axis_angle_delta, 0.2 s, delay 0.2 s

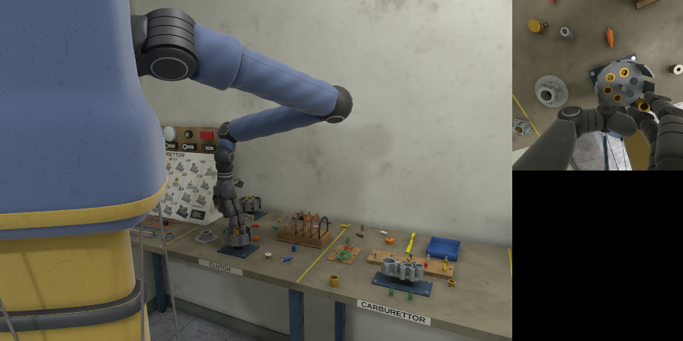R 544 -336 111, 2 3 -100, -86 -50 -3, 23, tips 0 31 124, 15 89 177, -15 64 179. Base. Camera -859 -368 632, 97 -7 -22, -8 -100 -4

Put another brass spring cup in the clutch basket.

position: 0.4 0.1 -3.1; rotation: 0.09 0.80 -0.59 0.1; gripper: 2.2; thumb: 0.0 0.0 0.0; index: 0.0 -1.5 0.4; middle: 0.0 1.5 -0.2
base: 0.0 0.0 0.0
